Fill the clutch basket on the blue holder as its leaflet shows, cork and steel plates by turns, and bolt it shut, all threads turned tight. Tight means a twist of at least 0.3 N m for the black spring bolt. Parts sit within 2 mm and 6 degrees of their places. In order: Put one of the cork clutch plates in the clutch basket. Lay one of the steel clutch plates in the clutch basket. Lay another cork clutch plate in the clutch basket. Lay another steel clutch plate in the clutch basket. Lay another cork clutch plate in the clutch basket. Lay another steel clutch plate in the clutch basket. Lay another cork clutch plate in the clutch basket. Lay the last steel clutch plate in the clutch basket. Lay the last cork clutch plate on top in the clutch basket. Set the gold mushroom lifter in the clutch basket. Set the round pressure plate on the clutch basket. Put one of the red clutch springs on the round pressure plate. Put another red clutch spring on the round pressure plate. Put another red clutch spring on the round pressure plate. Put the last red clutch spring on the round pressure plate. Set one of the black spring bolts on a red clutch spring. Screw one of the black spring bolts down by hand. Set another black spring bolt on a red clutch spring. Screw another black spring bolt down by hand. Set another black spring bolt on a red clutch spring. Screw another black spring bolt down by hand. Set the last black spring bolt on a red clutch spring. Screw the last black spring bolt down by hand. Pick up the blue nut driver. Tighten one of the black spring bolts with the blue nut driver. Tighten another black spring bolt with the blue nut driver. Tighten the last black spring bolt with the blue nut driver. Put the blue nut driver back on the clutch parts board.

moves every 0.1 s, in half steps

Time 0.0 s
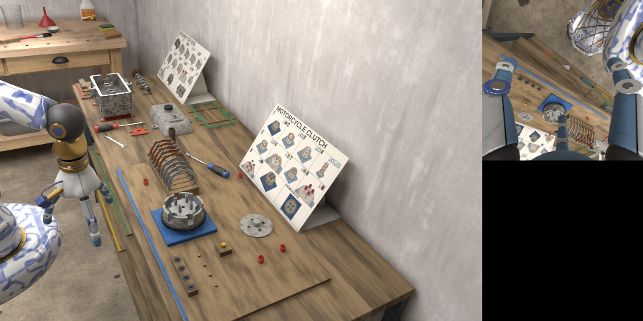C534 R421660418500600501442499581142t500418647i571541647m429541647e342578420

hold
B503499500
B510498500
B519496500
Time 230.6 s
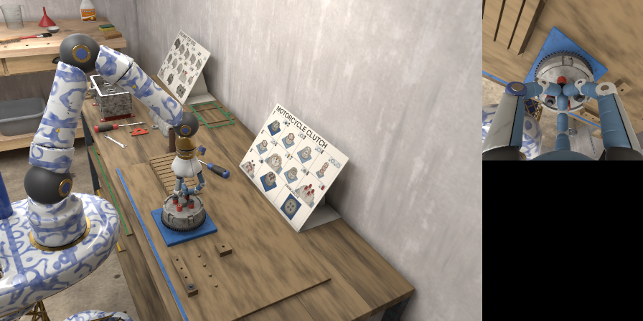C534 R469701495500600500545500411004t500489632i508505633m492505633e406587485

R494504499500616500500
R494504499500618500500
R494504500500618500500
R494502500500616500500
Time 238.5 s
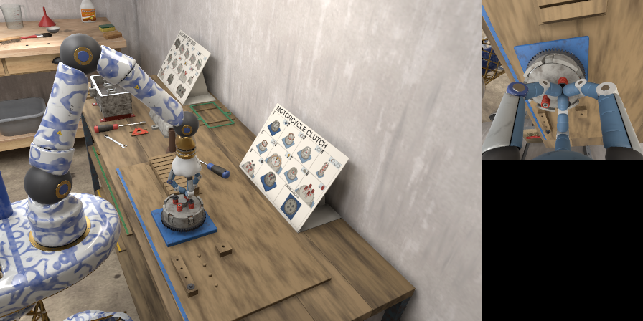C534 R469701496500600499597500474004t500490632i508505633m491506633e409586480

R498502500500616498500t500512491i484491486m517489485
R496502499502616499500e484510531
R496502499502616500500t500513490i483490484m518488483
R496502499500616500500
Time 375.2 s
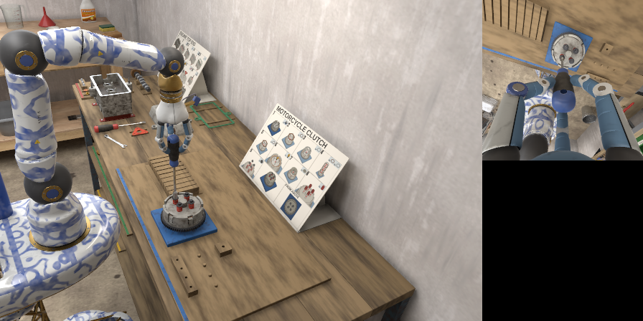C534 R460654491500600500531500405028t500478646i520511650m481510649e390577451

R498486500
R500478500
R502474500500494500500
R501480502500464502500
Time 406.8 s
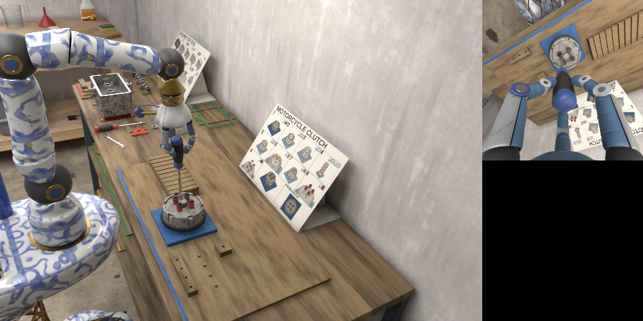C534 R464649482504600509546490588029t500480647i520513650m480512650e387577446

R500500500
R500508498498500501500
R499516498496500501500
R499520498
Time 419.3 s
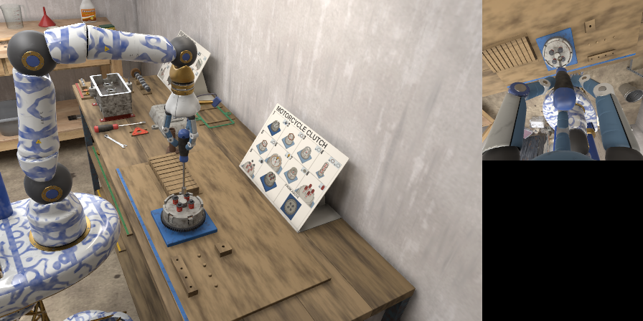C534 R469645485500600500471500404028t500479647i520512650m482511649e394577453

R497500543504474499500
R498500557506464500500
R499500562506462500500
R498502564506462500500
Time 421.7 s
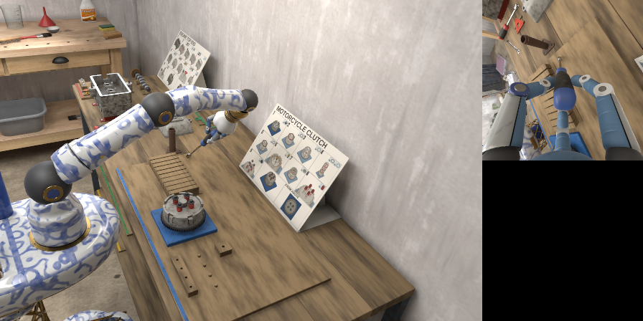C534 R484689568453579539561561450028t500480647i520512650m482511649e450626493

hold
hold
hold
R500500500t500493499
Rt500486503
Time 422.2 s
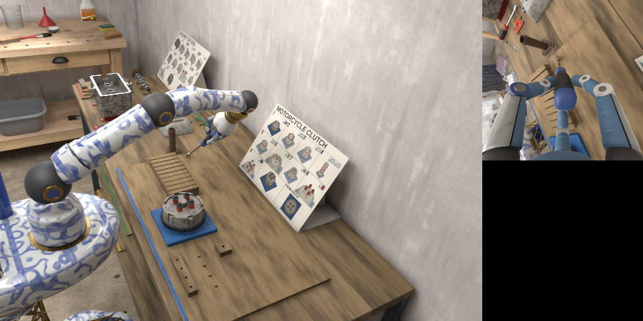C534 R484689568453579539561561450028t500479647i521512650m482511649e451627493

Rt500486503
Rt500486502m505498498
Rt500486502m504499499
Rt500486501i497498500
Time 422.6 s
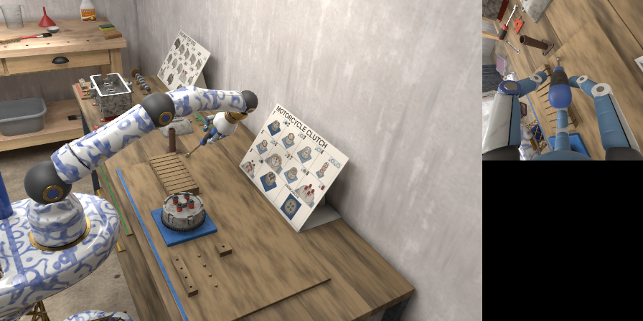C534 R484689568453579539561561450034t500461650i517509648m485508647e451627493

Rt500486500i496498499
Rt500485499
hold
hold
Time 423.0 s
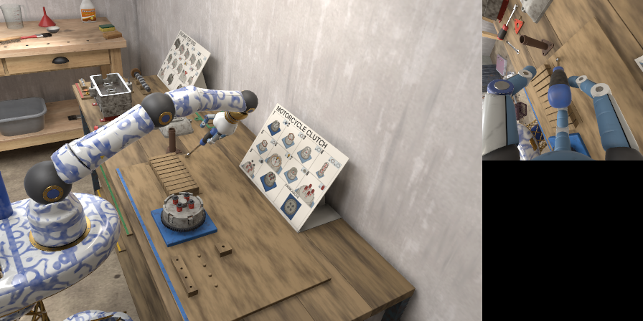C534 R484689568453579539561561450045t500443650i517508649m486508647e451627493

hold
R506514485
R516530471
R525544467
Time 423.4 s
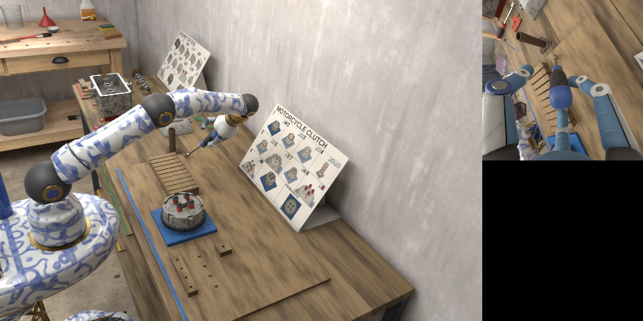C534 R485692565453579539561561450047t500441650i517508649m486508647e452627492

R530554471
R529560475
R526562478
R521564483
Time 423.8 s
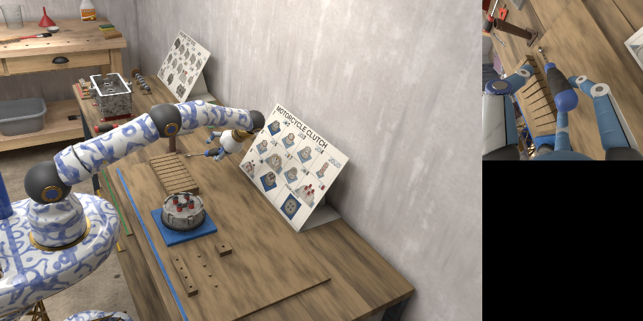C534 R491705560453579540561562450046t500441650i516508649m486508647e456634490

R518566486
R513562489
R508556492
R505544495
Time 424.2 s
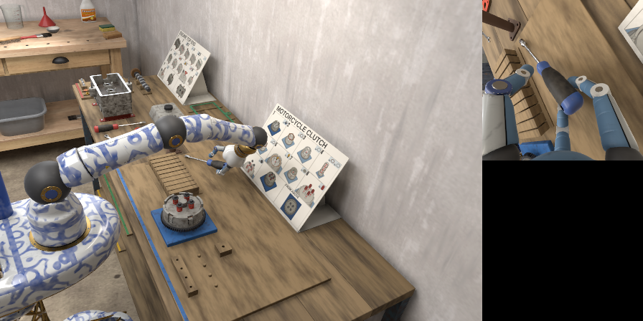C534 R494717558453579540561562450046t500441650i516508648m486508647e459643490

R503530497
R502514499
R500504500
hold
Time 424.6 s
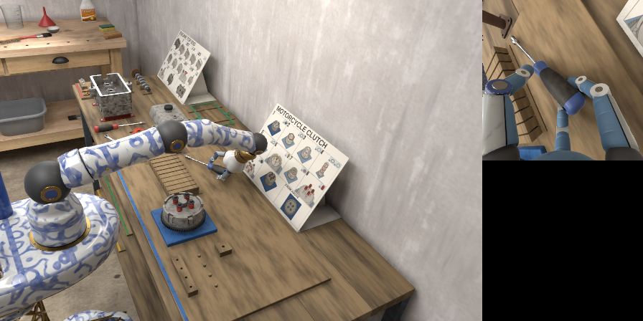C534 R494722557453579540561561450045t500441650i515508648m487508647e459646490

hold
Rt500492499i504502499m496502499
hold
hold
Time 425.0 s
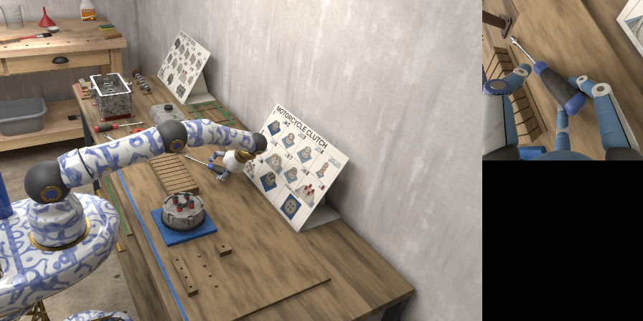C534 R494722557453579540561561450052t500436649i517509648m485509646e459646490

Rt500495500i505503500m495503500
Ri506504501m493504501
Rt500497500i508504501m493504501
Rt500496500i509505503m493504502
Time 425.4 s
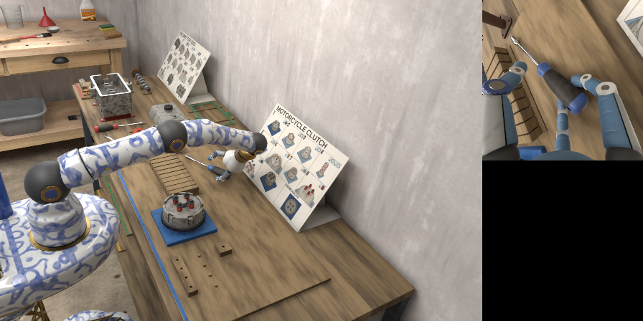C534 R494722557453579540561561450064t500431649i522512648m479512647e459645490

Rt500496500i509506503m492505502
Rt500496499i509507502m491506502
Rt500495499i508508502m491507502
Rt500495499i507509502m492508502
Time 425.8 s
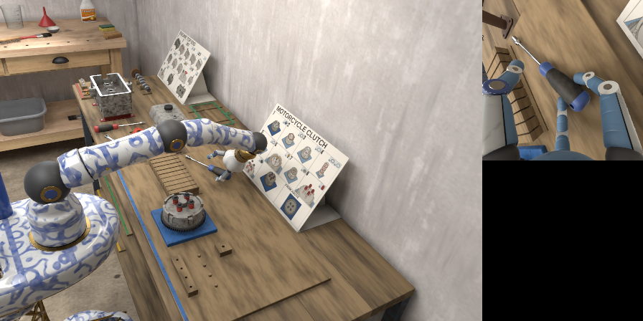C534 R494721557453579540561561450074t500426648i527513649m474514648e459645490

Ri507510502m492509502
R500502498i505507501m494506501
R503482497t500501500i502502500m499502500
R508456494t500502500i500499499m501499499
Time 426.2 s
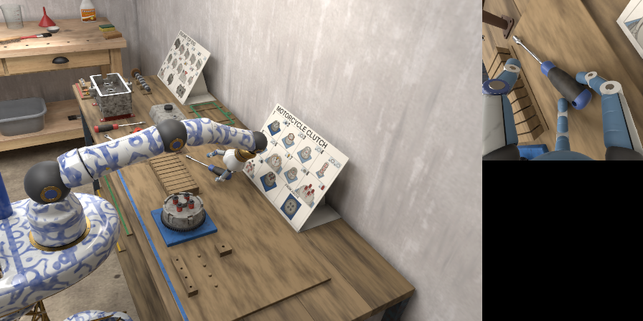C534 R494721557453579540561561450081t500422648i529516649m471517648e459644490

R504430491497500497500t500501500i499497499m502497499
R497416487493500494500t500499499i503501498m496501499
R481410487487500486500t500494499i511507498m486508499
R464408487481500479500t500493499i519513498m478513499
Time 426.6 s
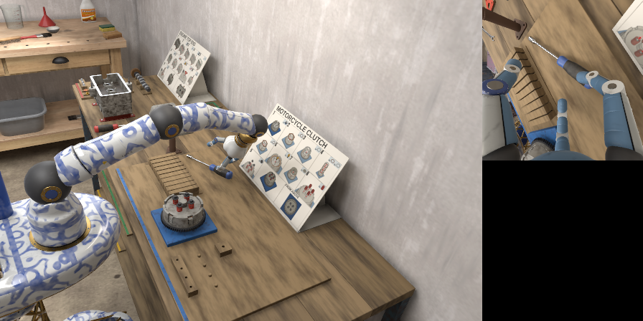C534 R494704554457583536564556447085t500422647i532517648m468518647e455630489

R450406485478500472500t500495499i525516498m473516499
R446408486476500471500i521513499
R446410486475500471500
R450414487475498471500
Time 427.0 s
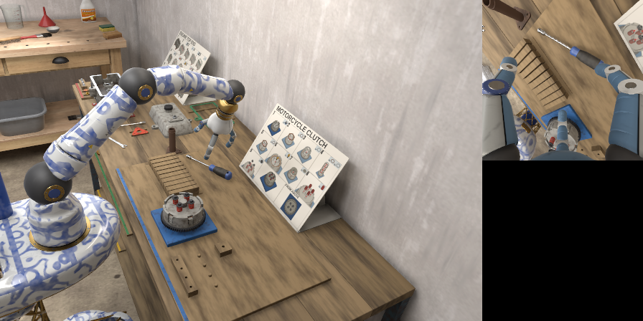C534 R484685551476595521573532439128t500417646i557533647m442533647e437606489

R457426489477498476500m499501500
R469446492482500481500
R485472496t500503500
R494490499t500504500
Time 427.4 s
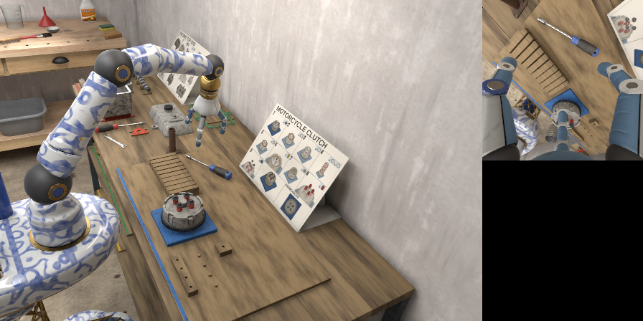C534 R477674549489599510576514437130t500417646i559534646m441534646e425597488

Rt500505500
Rt500505500
Rt500504500
Rt500504500
Rt500504500
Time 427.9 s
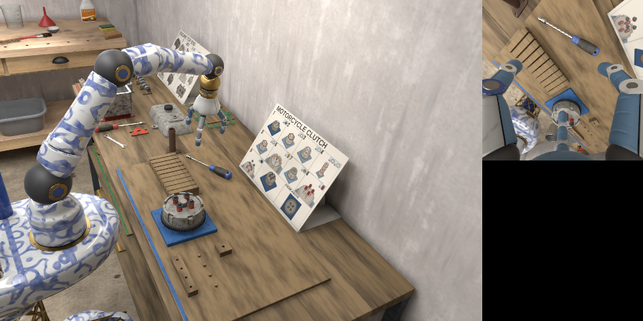C534 R477674549489599509576514437124t500426646i559534646m441534647e425597489

Rt500505500
Rt500505500
Rt500504500
hold
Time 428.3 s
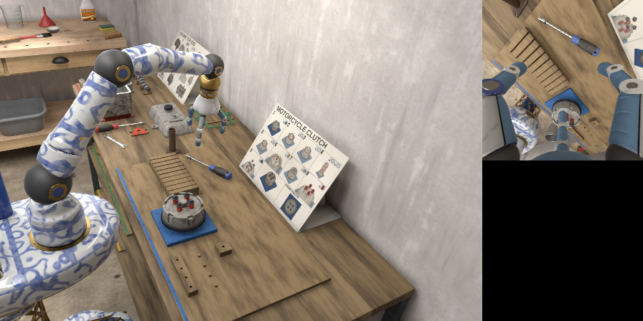C534 R477674549489599509576514437120t500431646i559534646m441534647e425597489

hold
hold
hold
hold
